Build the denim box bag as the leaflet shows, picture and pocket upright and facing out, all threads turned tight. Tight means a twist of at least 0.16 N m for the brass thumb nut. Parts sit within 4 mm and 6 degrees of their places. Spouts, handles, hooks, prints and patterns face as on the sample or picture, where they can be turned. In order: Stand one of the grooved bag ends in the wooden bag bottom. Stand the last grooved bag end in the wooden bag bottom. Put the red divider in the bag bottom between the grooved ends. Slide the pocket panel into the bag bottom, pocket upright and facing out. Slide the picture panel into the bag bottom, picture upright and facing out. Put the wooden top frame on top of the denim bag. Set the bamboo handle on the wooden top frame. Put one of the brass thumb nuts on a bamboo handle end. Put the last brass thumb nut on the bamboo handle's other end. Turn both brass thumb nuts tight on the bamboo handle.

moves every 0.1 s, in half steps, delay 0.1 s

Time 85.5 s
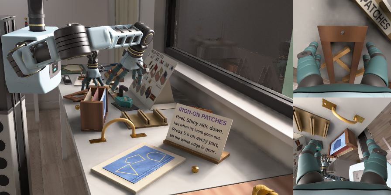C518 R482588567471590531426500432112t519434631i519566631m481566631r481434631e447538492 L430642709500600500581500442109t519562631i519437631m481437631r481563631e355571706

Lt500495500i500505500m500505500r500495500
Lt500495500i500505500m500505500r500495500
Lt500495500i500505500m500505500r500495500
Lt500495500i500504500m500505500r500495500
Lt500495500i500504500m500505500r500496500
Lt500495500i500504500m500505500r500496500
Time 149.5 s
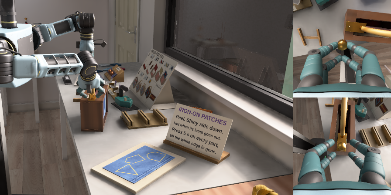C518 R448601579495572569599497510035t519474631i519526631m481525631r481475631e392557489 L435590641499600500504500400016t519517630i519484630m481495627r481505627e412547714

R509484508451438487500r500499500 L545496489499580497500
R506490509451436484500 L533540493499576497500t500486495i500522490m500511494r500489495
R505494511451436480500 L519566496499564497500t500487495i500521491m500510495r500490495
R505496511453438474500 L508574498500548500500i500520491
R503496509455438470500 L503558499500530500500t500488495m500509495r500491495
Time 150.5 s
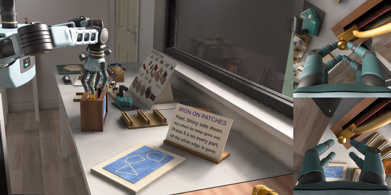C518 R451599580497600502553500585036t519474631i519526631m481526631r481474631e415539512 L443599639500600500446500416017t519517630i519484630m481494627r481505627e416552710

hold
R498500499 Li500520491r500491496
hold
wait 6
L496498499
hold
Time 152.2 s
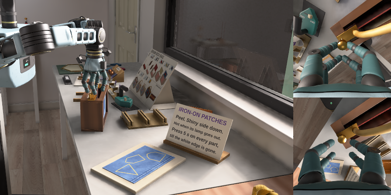C518 R451601580499600500550500587029t519477630i519523631m481523630r481477630e416541513 L443600639499600500446500416017t519517630i519484630m481494627r481506627e416553710

R498528499t500498501i500502501m500502501r500498501 L498522499
L498520499
Ri500506501 L497518501
L497516501m500509496r500492496
Ri500501500
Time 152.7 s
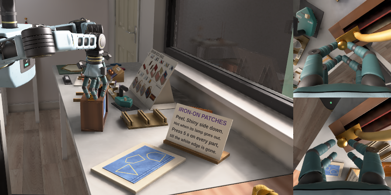C518 R451606580499600500550500587031t519476631i519523631m481523631r481477631e416542513 L443605639500600500446500416017t519517630i519484630m481494627r481506627e416555710

hold
Lt500489496i500519492m500508496
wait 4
Rt500503499i500496499m500496499r500505499 L497500498498496499500
R498500499t500510497i500486496m500486496r500514496 L495500497498490499500i500518492m500507496r500493496e501494496
R498500499501502498500t500505500i500496500m500495500r500505500 L497500498500492500500
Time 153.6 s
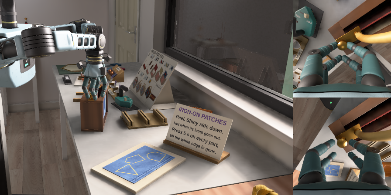C518 R451606580500600500550500587028t519477631i519522631m481522631r481479631e416542513 L443606639500600500447500415017t519517630i519484630m481494628r481506627e416555710

R497500498501512498500t500503501i500497501m500497501r500502501 L498500499500506500500
R493500493500548500500t500506498i500489497m500492497r500509497 L502500504500546500500
R488500490500590500500t500518491i500471485m500473486r500527485 L507500507500590500500i500520491m500509496r500491496
R484500487500624500500t500524487i500464477m500466478r500535477 L512500510500624500500t500488496i500521490m500510495
R479498489500640500500t500519491i500470483m500479488r500521487e488486490 L516500508501642498500e500506500
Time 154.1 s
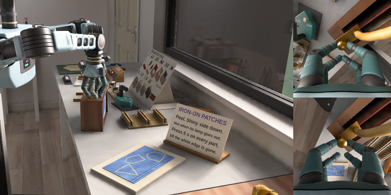C518 R450606579500600500573500568017t519483629i519516630m481506626r481495626e415542511 L444606640500600500427500431017t519517630i519484630m481494627r481506627e416555711

R477498492500648500500t500518493i500472486m500484492r500516492e488482492 L520500506501648498500e504504498
R474498495500650500500t500517494i500474487m500486493r500515493e491480496 L521500502501652498500e504504493
R475498502500652500500t500516494i500475488m500487494r500513494e493480500 L521500497500654500500e509506489
R475498505500652500500t500514495i500477490m500489495r500511495e495480504 L522500493500654500500t500489496i500520491m500509496
R476498511500652500500t500512496i500481492m500492496r500508496e496478509 L518500488500654500500
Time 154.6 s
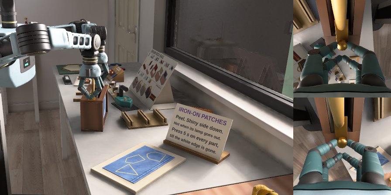C518 R446606578500600500597500474017t519483630i519516630m481506627r481495627e413538510 L448606641500600500403500525017t519517630i519484630m481494627r481506627e417556710

R480498513500644500500t500508498i500487495m500495498r500505498e498478511 L514500485500646500500t500492497i500515494m500506497r500494497
R486498510500604500500t500503499i500495498m500498499r500502499 L510500488501604498500t500497499i500505498m500502499r500498499
R492498504500550500500t500499500i500501500m500501500r500499500 L504500493501550498500t500501500i500499500m500499500r500501500
R502500497500474500500t500497500i500503500m500503500r500497500 L493500503500474500500t500503500i500497500m500497500r500503500
R508500491500410500500 L486500510500412500500t500503500i500496500m500496500r500504500
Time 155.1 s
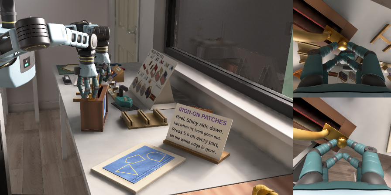C518 R443606580500600500555500417020t519482630i519518630m481508627r481494627e413536512 L451606639500600500445500583020t519519631i519483630m481493628r481507628e418557708

R515500488500370500500e502520489 L482500512500372500500m500497500
R517498489500354500500m500504501r500496501e504520493 L478500512500354500500t500501500
R520498492500350500500i500501500m500508502r500491502e507518497 L476498508500350500500m500493502r500507502
R521498497500348500500m500509503r500489503e509518501 L475498502500348500500m500491502r500509502
R522500503500348500500t500499501i500502501m500508503r500491503e513518506 L475498498500348500500i500499501m500491503r500509503
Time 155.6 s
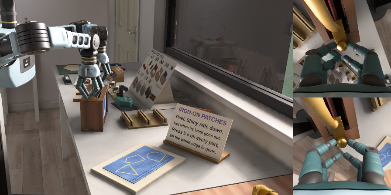C518 R447606578500600500599500489024t519480630i519520630m481514628r481487628e413540510 L447606641500600500401500511026t519521631i519479630m481487629r481512628e416556711

R520500506500348500500m500506502r500494502e515518510 L477500495500348500500m500493502r500507502
R517500511500352500500r500496501e516516513 L478500490500352500500
R516500513500364500500t500504500i500496500m500498500r500502500e516514513 L482500488500364500500t500496500i500504500m500502500r500499501
R508500510500406500500t500508497i500487496m500488496r500512496 L488498490500406500500t500493498i500512496m500512496r500489497
R502498504500456500500t500503500i500496500m500497500r500503500 L493498496500456500500t500497500i500504500m500503500r500497500
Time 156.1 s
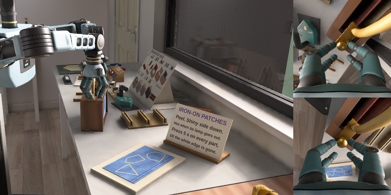C518 R451606580500600500563500578023t519480631i519520631m481519631r481481631e416543512 L443606639500600500437500423023t519520631i519480631m481481631r481519631e416555710

R495500497500526500500t500509497i500488495m500489496r500511496 L501498503500524500500t500492497i500515494m500514495r500486495
R489498491501582498500t499516494i500477490m500482492r500518492 L506498509500582500500t500483493i500528486m500523488r500477488
R482498488501622498500t499518492i500473487m500478489r500522489e488488490 L512498510500622500500t500479490i500533482m500528484r500472484e496504502
R479498489500640500500t500514494i500478490m500488494r500512494e487484491 L517498511500640500500t499483493i500528486m500516491r500484491e499504502
R476498494500648500500t500513496i500482493m500493498r500506498e487482494 L519498508500648500500t499485494i500525488m500512494r500488494e501504498
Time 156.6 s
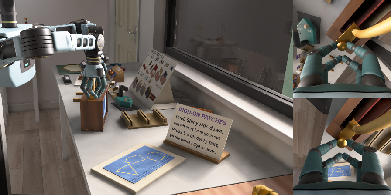C518 R450606579500600500584500553017t518483630i519516630m481506626r481495626e415541511 L445606640500600500415500447016t519516629i519484630m481495626r481505626e416556711

R473498497500650500500t501510497i500485495m500497499r500503499e489482498 L520498506500650500500t499487496i500522491m500509496r500491496e503506495
R475498502500652500500t500508498i500488496m500499500r500501500e491482499 L522498500500652500500t500489496i500519492m500507497r500493497e508506491
R477498506500652500500t500506498i500490497m500502501r500498501e495480504 L519498496500652500500t500490497i500517494m500505498r500495498e510506488
R478498512500652500500t500504499i500492498m500504502r500496502e497480508 L518498490500652500500t500492497i500513495m500502499r500498499e513506484
R481498514500644500500t500503499i500495498m500503501r500497501e500478512 L516498487498644499500t500495499i500509497m500501500r500499500e513506484
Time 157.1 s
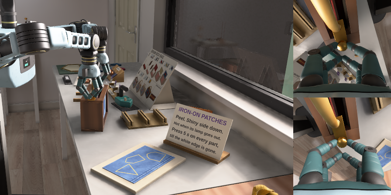C518 R445606578500600500589500455018t518483631i519517631m481507628r481493628e413538511 L449606640500600500411499545017t519517630i519484631m481494627r481506627e417557709

R486500510500604500500t500501500i500498500m500500499r500500499 L511500490498604499500t500498500i500503499r500499500
R492500504500550500500t500499500i500501500m500499499r500501499 L505500496498550499500t500501500i500499500m500499500r500501500
R501500496500474500500t500497500i500503500m500501499r500499499 L495500504500474500500t500503500i500497500m500498500r500502500
R508500491500410500500t500497500i500504500m500503500r500497500 L489500510500410500500m500497500r500503500
R515500488500370500500e503520492 L482500512500370500500
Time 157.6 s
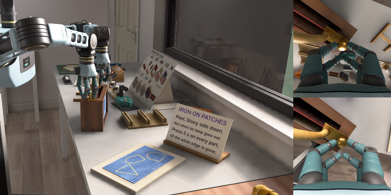C518 R444606580500600500563500422023t518480631i519519631m481509627r481491627e413537511 L451606639500600500437500578022t519520631i519481631m481492627r481508627e418557708

R518498490500354500500i500501500m500506501r500495501e505520496 L478498512500354500500t500499500i500499500m500494501r500505501
R520498492500350500500m500508502r500493502e506518499 L476498508500350500500t499500500i500499500m500492502r500508502e490490512
R521498497500348500500m500508503r500492503e511520502 L475498502500348500500t500501500i500498500m500491503r500509503
R521500502500348500500m500507503r500493503e513518506 L475498498500348500500m500492502r500508502
R520500506500350500500r500495502e515516510 L476500494500348500500m500494502r500506502
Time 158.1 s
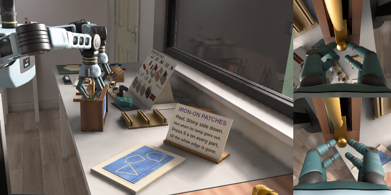C518 R448606578500600500599500510027t518479631i519521631m481518630r481483630e414541510 L447606641500600500401500490025t518521631i519479631m481484629r481517630e416556711

R517500511500354500500m500503501e516516513 L478500490500354500500
R516498513500364500500t500504500i500496500m500498500r500502500e516514515 L482500488500364500500t500496500i500504500m500502501r500498501
R510500511500404500500t500508497i500487496m500487496r500512496 L488498490500406500500t500492498i500512497m500511497r500488497
R504498505500456500500t500503500i500497500m500497500r500503500 L492498495500456500500t500497500i500504500m500503500r500497500
R495500497500524500500t500508497i500487495m500488495r500512495 L501498503500526500500t500491497i500516494m500515494r500485494
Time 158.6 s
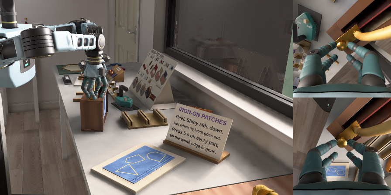C518 R451606580499600500555500583019t518482630i519517631m481515630r481485630e416543512 L443606639500600500444500417019t519518630i519482631m481485630r481515630e416554710

R488498490501582498500t500515494i500477490m500481491r500519491 L506498509500582500500t500485493i500525488m500521489r500479489
R482500488501622498500t500517492i500474487m500479489r500521489e488488490 L511500512500622500500t500486494m500519490r500480490
R479498489500640500500t500516494i500477490m500487494r500513494e487484491 L515498510500640500500t500487496i500522491m500510496r500489496
R476498494500648500500t500513496i500480492m500492497r500508497e487480494 L519498508500648500500t500489496i500519492m500507497r500493497
R473498497500650500500t500511497i500482493m500494498r500506498e489482495 L521498504500650500500t500490497i500518493m500506498r500494498
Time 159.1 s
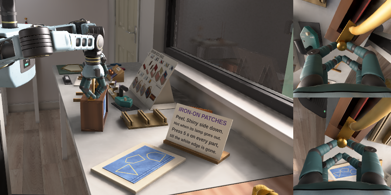C518 R449606578500600500589500545017t518483630i519516630m481506626r481494626e415541511 L445606641500600500411500455017t519516630i519483630m481494626r481506626e416556711

R475498502500652500500t501510497i500484494m500496499r500504499e493482500 L521498497500652500500t500492498i500515495m500503499r500497499
R475498505500652500500t501508498i500488496m500499500r500501500e495482504 L522498493500652500500t500495499i500511497m500500501r500501501
R478500512500652500500t501505499i500491497m500502501r500498501e500480512 L519500489500652500500t500496499i500508497m500497501r500503501
R481500514500644500500t500503499i500494498m500502501r500498501e500480512 L516500487500644500500t500497499i500505498m500498501
R488500511500604500500t500501499i500498499m500500499r500499500e501484510 L509500489500604500500t500499500i500502500m500500499r500500499
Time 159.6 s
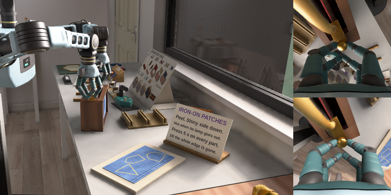C518 R444606579500600500578500437018t519483631i519517631m481507628r481493628e413537511 L450606640500600500422500563018t519518631i519483631m481492628r481508628e418557708

R494498506500550500500t500499500i500501500 L503500495500548500500t500501500i500499500r500499499
R502500497500474500500t500497500i500503500m500502500r500498500 L496500502498474499500t500503500i500497500m500498500r500501500
R508500491500410500500t500497500i500504500m500503500r500497500 L489500510498410499500i500496499m500497500r500503500
R513500487500370500500i500503500e502522489 L482500512500372500500
R517498489500354500500t500499500i500501500m500507501r500494501e504520493 L478498512500354500500t500501500i500499500
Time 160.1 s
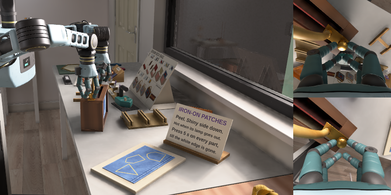C518 R444606579500600500575500434025t518479631i519520631m481509627r481490628e413538511 L450606640500600500425500566024t519521631i519480631m481490627r481509628e417557709

R520498492500350500500i500501500m500509502r500492502e507518497 L474498507500350500500m500494502r500507502
R521498497500350500500m500509503r500491502e511518505 L475498502500348500500i500500501m500492503r500509503
R521500502500348500500m500507502r500493502e513520506 L475500498500348500500m500491503r500509503
R520500506500356500500m500505502r500495502e513516509 L477498495500356500500m500493502r500507502
R513500506500394500500 L482498495500394500500
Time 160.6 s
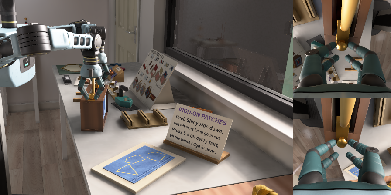C518 R448606578500600500595500530027t518479631i519522631m481519630r481481630e414541511 L446606641500600500405500470026t519521631i519479631m481482630r481518630e416556711

hold
R502500501500474500500r500499500 L494500498500474500500
hold
hold
R497498501
